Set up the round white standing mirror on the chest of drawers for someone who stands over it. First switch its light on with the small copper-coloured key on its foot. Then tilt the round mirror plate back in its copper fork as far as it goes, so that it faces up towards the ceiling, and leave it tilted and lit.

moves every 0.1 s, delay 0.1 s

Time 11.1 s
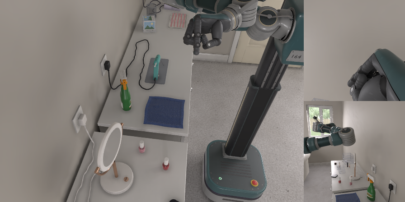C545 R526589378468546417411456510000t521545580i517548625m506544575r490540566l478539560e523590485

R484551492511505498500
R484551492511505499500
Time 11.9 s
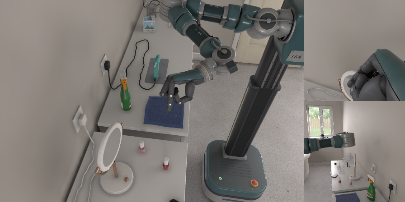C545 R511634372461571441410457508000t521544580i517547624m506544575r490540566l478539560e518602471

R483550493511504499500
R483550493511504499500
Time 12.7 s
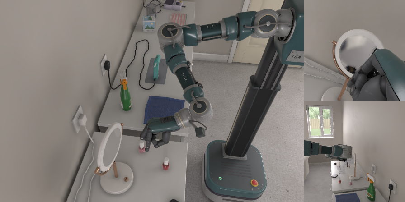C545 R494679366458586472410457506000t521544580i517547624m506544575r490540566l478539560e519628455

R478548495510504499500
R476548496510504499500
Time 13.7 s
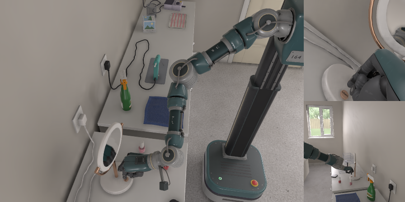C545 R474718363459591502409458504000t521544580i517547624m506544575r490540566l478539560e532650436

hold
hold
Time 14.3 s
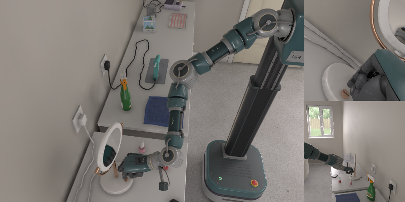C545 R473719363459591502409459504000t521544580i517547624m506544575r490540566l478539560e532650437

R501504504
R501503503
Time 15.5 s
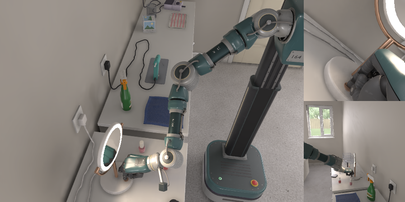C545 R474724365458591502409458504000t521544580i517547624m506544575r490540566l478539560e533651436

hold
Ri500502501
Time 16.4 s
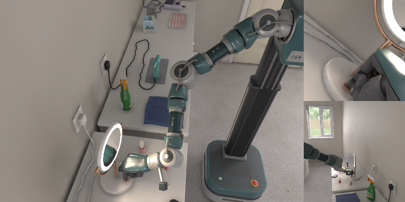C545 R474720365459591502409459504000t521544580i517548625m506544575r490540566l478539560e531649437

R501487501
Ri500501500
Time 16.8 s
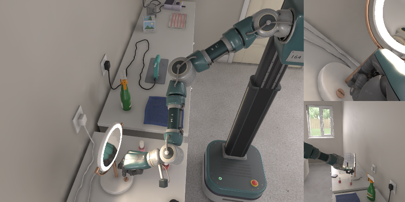C545 R474717365459591502409459504000t521544580i517547624m506544575r490540566l478539560e530648438

Ri500499500
Ri500498500
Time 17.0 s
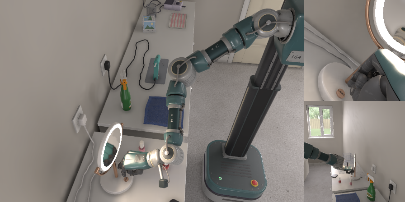C545 R473717365459591502409459504000t521544580i517548624m506544575r490540566l478539560e530648438

R502498501i500499500
R502498502i500501500
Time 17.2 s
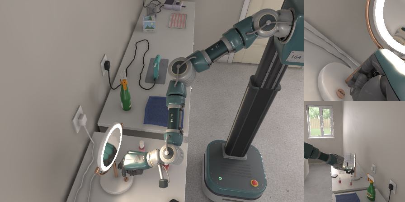C545 R474717365459591502409459504000t521544580i517547624m506544575r490540566l478539560e530648438

R502498502
hold
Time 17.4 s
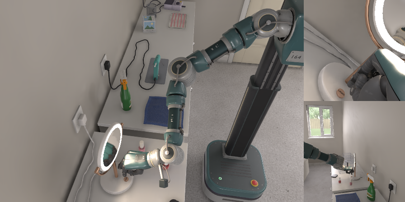C545 R474717365459591502409459504000t521544580i517547624m506544575r490540566l478539560e530648439

hold
R502488501499501500500i500502501
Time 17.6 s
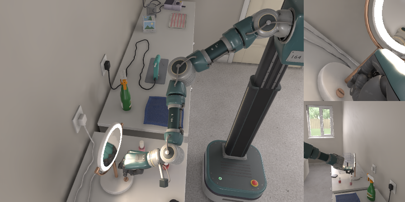C545 R474717365459591502409459504000t521544580i518546624m506544575r490540566l478539560e530648439

R503475501498502500500
R504461501498503499500
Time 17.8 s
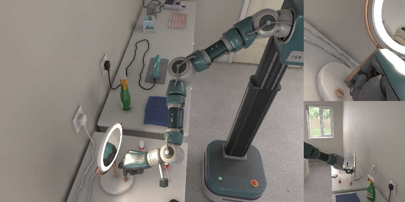C545 R474712365459591501409459506000t521544580i518547624m506544575r490540566l478539560e528646440

R505453501497503499500
R505449501497503499500
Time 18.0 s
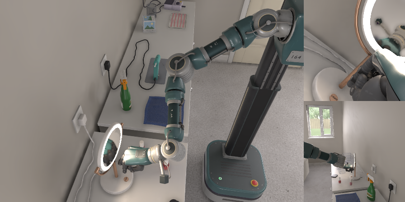C545 R475702365460591500409460509000t521544580i518548625m506544575r490540566l478539560e526642442

R505449502497503499500e489477508
R505449502497503499500
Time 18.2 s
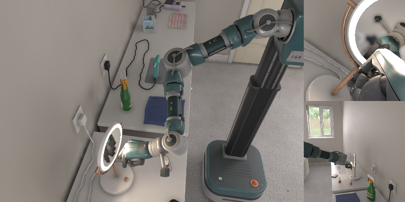C545 R476692365460592499409461511000t521544580i518548625m506544575r490540566l478539560e523637444

R504449503497504498500
R504450504497504498500
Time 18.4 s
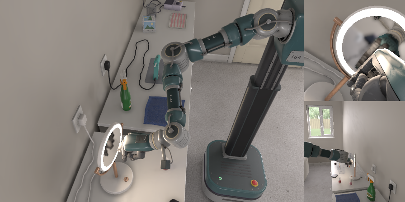C545 R477684366461592498409462514000t521544580i518548625m506544575r490540566l478539560e522633446

R503449504497504499500
R501449505496504499500
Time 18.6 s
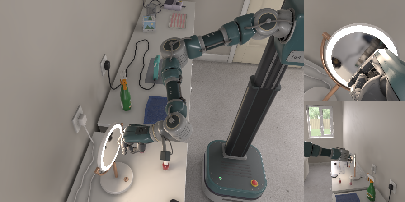C545 R477671367462593497409463518000t521544580i518548625m506544575r490540566l478539560e520629447

R498450507496505499500
R493451510495505498500
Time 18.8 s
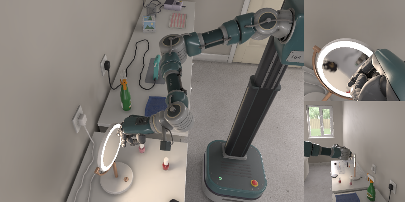C545 R477660368463593495409465522000t521544580i518548625m506544575r490540566l478539560e520626448

R488454511495505498500
R482465512495506498500e497485504
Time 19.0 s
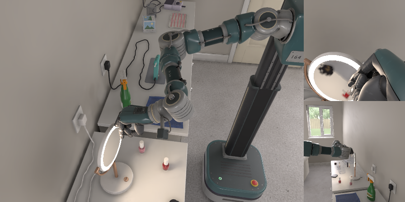C545 R475652369464593493409467526000t521544580i518548625m506544575r490540566l478539560e519623450

R479479512495506498500e498489505
R479491510496504499500
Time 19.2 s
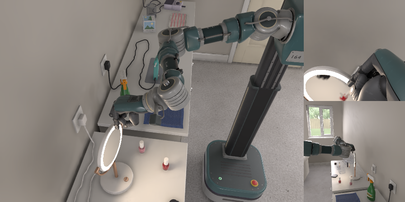C545 R470646371466594492410470531000t521544580i518548625m506544575r490540566l478539560e518620450

R484498508498502500500
R492500505499501500500
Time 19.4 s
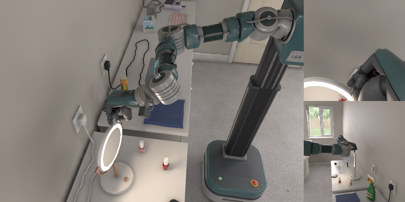C545 R466645373466594490410471534000t521544580i518548625m506544575r490540566l478539560e518620451

hold
hold
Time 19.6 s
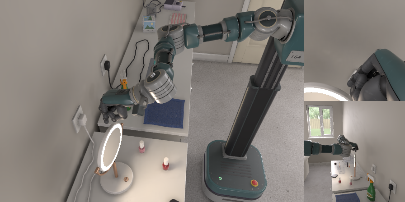C545 R464645374467594490411472535000t521544580i518548625m506544575r490540566l478539560e518619452

hold
hold
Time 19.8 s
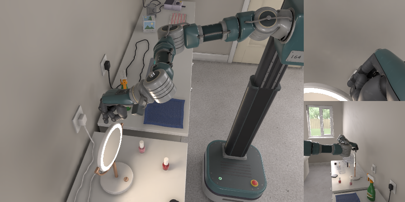C545 R464645374466594490411472535000t521544580i518548625m506544575r490540566l478539560e518619452

Rt500500508i499509502m500500503r500500501
Rt498492528i499523505m500501520r500498513l500498505
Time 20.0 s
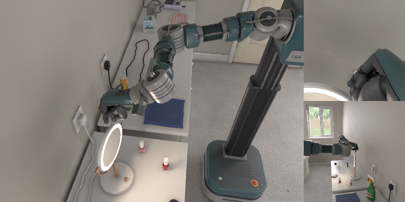C545 R464645374466594490411472535000t521545584i517551626m506543577r490540567l478539560e518619452

R501499501t496469542i500540503m498522541r498512541l500500526
Rt495446534i502545500m498555545r497544553l497525546
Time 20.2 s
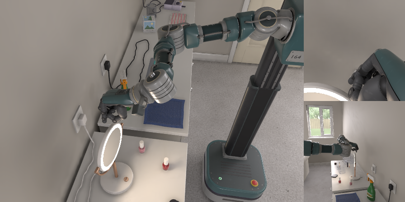C545 R464645374466594490411472535020t518529616i517575629m504552607r489542595l479536576e518619452

Rt496452516i504538495m499554529r497561541l493559538
Rt498473501i504524495m500537509r499550516l494563516
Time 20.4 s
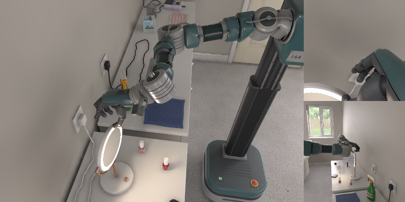C545 R464645374466594490411472535086t516494624i519597627m504594626r487587624l473576609e518619452

Rt499489498m500518500r500530500l498539498
Rr500513498l501514495
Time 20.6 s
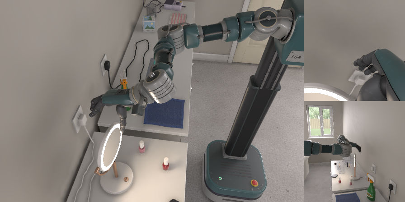C545 R464645374466594490411472535096t515491624i521602625m504601625r487600623l472598605e518619452

Rm500506500l501505498
hold
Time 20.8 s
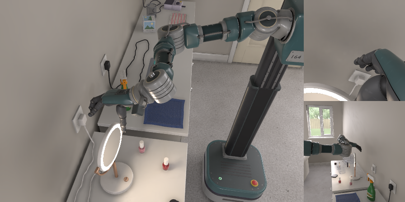C545 R464645374466594490411472535096t515488623i521603625m504606625r487606622l472603603e518619452

hold
Rl499502499
R501504500t500508501i500497500m500495500r501496500l500498501
R500514498499500498500i500497500
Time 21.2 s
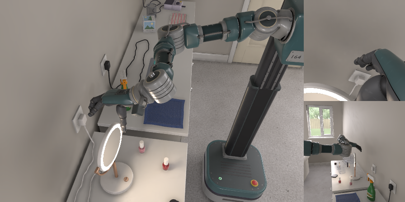C545 R464645373466594490411472535096t515488623i521603625m504606625r487606622l472604602e518620451

R497525497499500496500t500506501i500498500m500495500r500496500
R493532497498499495500m500495500r500496500
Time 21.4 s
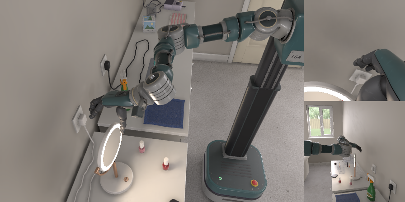C545 R464649373468594489410474535089t515495624i521597627m504602625r488602622l472601604e518621451

R490536497498499495500
R490537496498499495500i500505498m500498500l500503499
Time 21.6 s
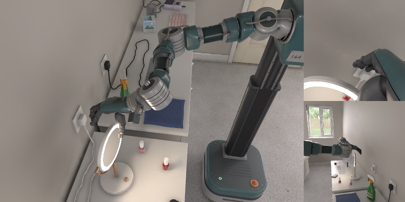C545 R461659371473596488409479534087t515495624i521595627m504599625r488600622l472601604e519623450

R492534496498499496500t500505501i500506498
R493526498498499497500t500501500i500507498l500501499
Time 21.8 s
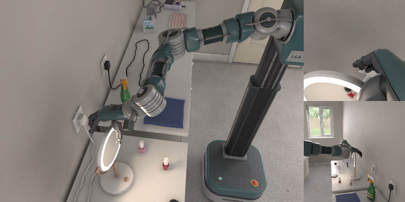C545 R459667370477596486408482534086t515496624i521596627m504598625r488599622l472603603e519626449

R495519499i500503498l500496502
R497514500t500498500i500502499
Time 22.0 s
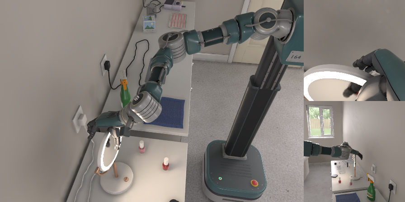C545 R458671369478596485407484533086t515497625i521598627m504598625r488599622l473600605e520627448

R498511500
R498509500
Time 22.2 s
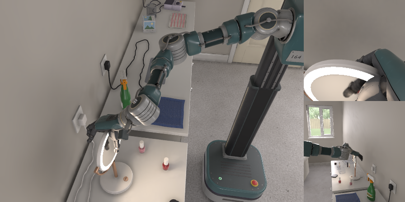C545 R458673369478596485407484534086t515495625i520595627m504598625r488599622l473597606e520628447

R498510500
Rt500501500i501508498m500499500r500497500l499500500
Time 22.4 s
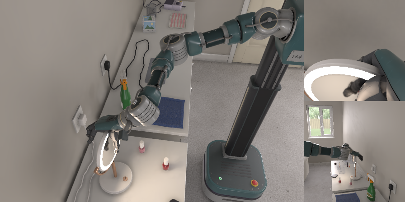C545 R457673369477596485407484534086t515495625i520595627m504598625r488599622l473597606e520628447

Rt500507501i500505499m500498500
Rt500513502i500501500m500496500
